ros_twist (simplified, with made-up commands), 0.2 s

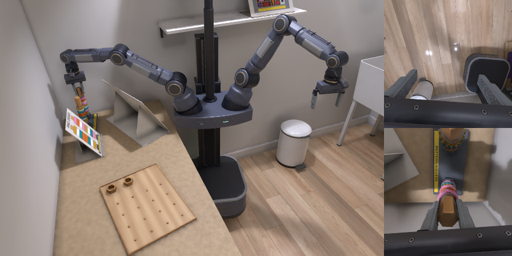R -66 -786 1002, 1 1 -100, 31 -95 0, 29. L 388 497 1045, 0 0 -100, 0 -100 0, 110. Base. Camera 1461 -198 1730, -82 4 -57, 8 100 -5

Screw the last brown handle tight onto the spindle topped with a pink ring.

right_twist: {linear: {x: -0.001, y: 0.000, z: -0.001}, angular: {x: -0.02, y: 0.03, z: -1.97}}
right_gripper: {position: 0.000}
left_twist: {linear: {x: 0.000, y: 0.000, z: 0.000}, angular: {x: 0.00, y: 0.00, z: 0.00}}
left_gripper: {position: 0.110}
cmd_vel: {linear: {x: 0.000, y: 0.000}, angular: {z: 0.00}}
